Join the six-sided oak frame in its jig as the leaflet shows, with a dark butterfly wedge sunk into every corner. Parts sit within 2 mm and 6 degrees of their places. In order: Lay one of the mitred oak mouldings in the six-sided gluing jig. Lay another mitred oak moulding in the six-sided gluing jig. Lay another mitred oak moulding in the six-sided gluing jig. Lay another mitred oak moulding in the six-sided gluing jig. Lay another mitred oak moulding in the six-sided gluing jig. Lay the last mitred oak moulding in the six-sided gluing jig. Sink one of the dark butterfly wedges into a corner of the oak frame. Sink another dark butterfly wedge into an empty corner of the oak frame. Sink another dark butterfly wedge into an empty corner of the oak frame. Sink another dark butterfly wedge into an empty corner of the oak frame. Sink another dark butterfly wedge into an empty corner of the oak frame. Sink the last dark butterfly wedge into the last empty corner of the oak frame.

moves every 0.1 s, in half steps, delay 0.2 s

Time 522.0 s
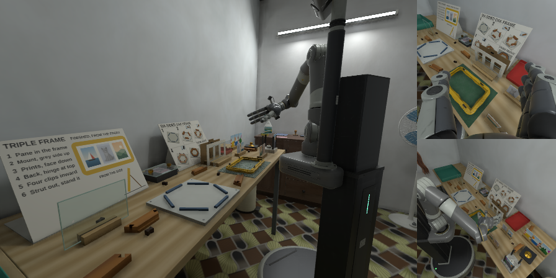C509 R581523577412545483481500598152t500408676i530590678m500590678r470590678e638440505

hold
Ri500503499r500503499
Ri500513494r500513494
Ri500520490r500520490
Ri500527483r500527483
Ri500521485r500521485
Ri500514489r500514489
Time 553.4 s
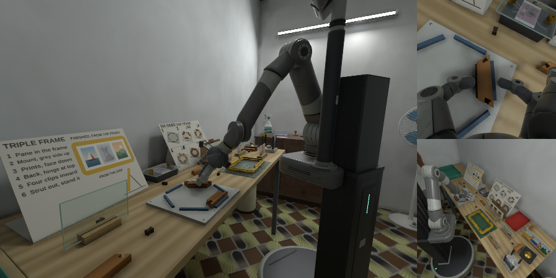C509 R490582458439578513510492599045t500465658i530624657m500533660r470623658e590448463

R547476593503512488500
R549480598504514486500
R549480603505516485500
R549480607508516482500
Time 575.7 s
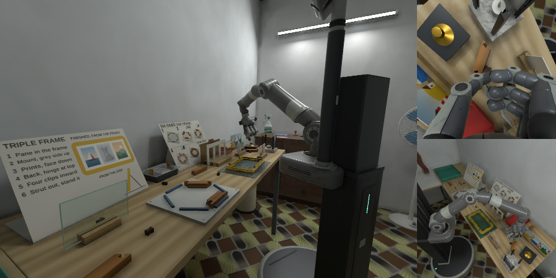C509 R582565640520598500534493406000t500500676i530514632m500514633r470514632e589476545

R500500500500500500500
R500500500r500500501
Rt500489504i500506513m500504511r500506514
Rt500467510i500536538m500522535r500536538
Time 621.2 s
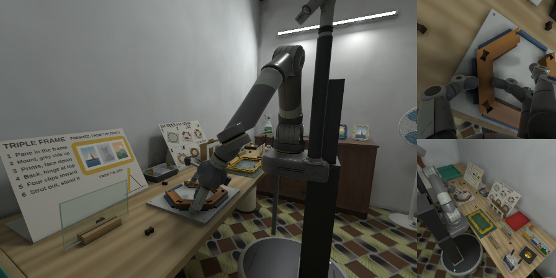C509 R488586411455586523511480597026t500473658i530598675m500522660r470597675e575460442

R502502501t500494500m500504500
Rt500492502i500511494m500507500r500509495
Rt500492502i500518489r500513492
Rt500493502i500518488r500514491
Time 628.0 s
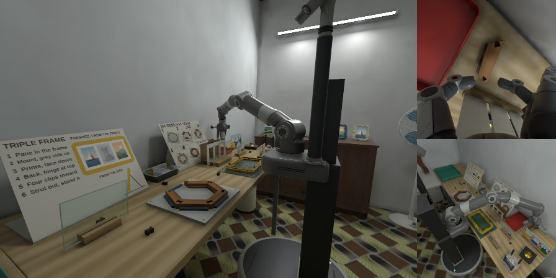C509 R530579673502599511496489599044t500465658i530622660m500532660r470625657e557492572

R499538506494524504500t500501500i500504497m500499500r500499500
R500528504496512503500t500503499i500503498m500495499r500498501
R500520504t500502501i500504496m500498501r500502498
R499512502500500500500t500502499i500501499m500496499r500501500
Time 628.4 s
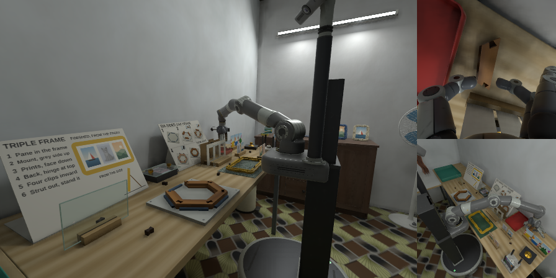C509 R530586674501600505517494598037t500469657i530621661m500529659r470623659e558500577

R500506500t500501500i500502498m500500501r500502499
R502508501t500501500i500502498m500497499r500499501
R502510501t500504499i500498501m500493497r500496504
Rt500505499i500494505m500490496r500492507
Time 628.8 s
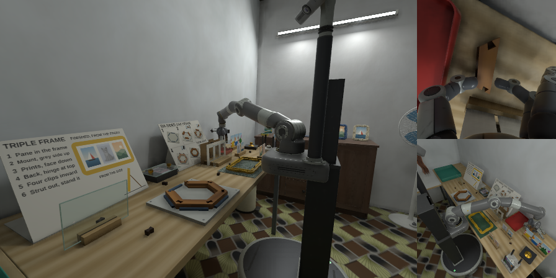C509 R530589674500600505518495598032t500471656i530622660m500526659r470625657e558503578

Rt500498503i500505496m500503502r500502498
Rt500500503m500500503
Rt500501503m500498503
Rt500502503m500496501
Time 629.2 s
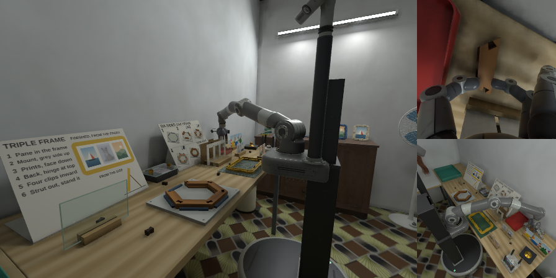C509 R530589674500600505518495598022t500475655i530617664m500520657r470620661e558503578

Rt500503502m500497500
Rt500503502m500500499
Rt500503502
hold
Rt500499501m500496498r500503497
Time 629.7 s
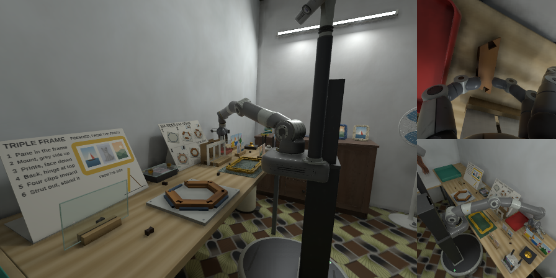C509 R530589674500600505518495598021t500478656i530623659m500522661r470621660e558503578

Rt500501500i500498501m500491496r500500499
R501508503t500503499i500497502m500489495r500499500
R501500503t500502500i500500499m500492496r500502498
R503494504501502498500t500497501i500503497m500500498r500505496
R502494501t500488503i500504497m500513501r500509492
R500494500t500487502m500515502
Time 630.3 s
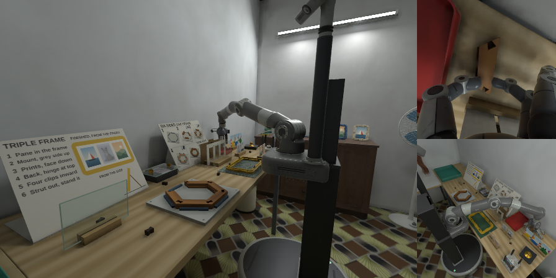C509 R530589674500600505518495598016t500479655i530616664m500518659r470616664e558503578

R500498500i500505496
R499504502t500498500i500505496m500501500
R499510502t500499500i500505495m500500501
R501514503t500499501m500496501r500503497
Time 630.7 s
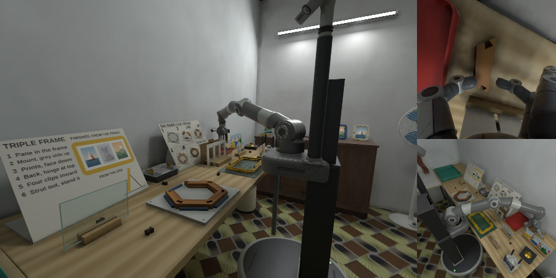C509 R530588674501600505519495598039t500468658i530620662m500530660r470622660e558503578

R503514504t500502501m500500501
R503514504t500504501i500503497m500497498r500502498
R501516503t500507500i500500499m500493496r500499501
R503520504i500496503r500495504
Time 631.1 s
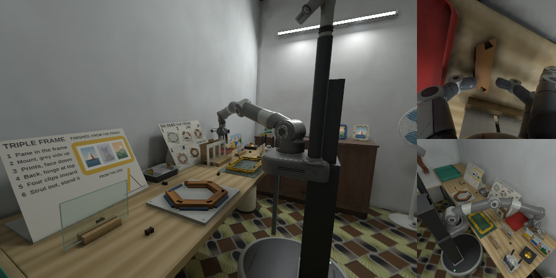C509 R530589675501600505519495598037t500468656i530620661m500528661r470621660e558504578

R503518504t500506500i500495504m500492497r500493505
Rt500505501i500496503m500493498r500492506
R505514504t500505501i500497502r500492505
Rt500505501i500498502m500494498r500492505
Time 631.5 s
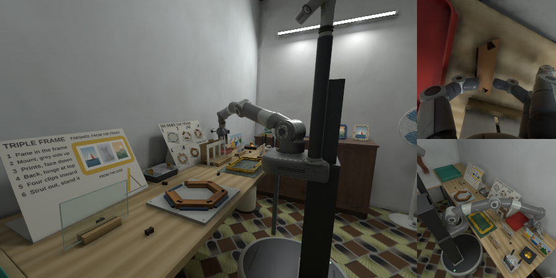C509 R530590674501600505519495598024t500475654i530613667m500521657r470616665e558505578

Rt500505502m500495500r500493505
R501512503t500504502m500496500r500492505
Rt500504502i500498501m500496500r500495503
Rt500505502i500496502m500496500r500501499
